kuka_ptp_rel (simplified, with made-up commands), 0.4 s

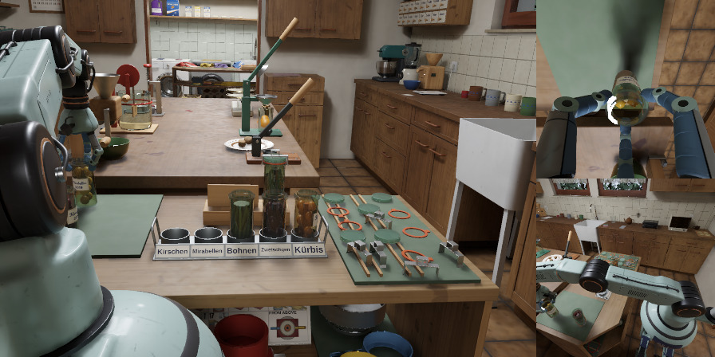R joints 80 67 33 8 76 -52, 106 -708 132, 1 -5 -100, 87 -50 3, 48, tips 0 -30 146, 29 16 146, -29 16 146. Torso joints 268. Base. Camera -261 451 465, -10 -95 -30, -100 9 3

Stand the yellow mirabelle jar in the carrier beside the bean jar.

PTP_REL {A1 6.16, A2 -9.70, A3 17.20, A4 0.58, A5 -5.98, A6 -7.36}
GRIP(33.2)
